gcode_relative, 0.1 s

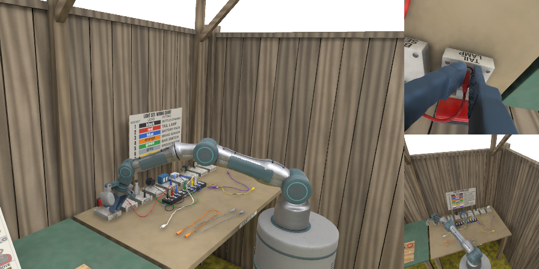R 823 286 887, 38 4 -92, 9 99 8, 10. Base. Camera -215 1284 1619, 47 -85 -23, -87 -50 5

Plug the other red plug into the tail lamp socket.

G91 G1 X-0.1 Y-0.9 Z-2.6 A0.0 B0.0 C0.0 S5.5
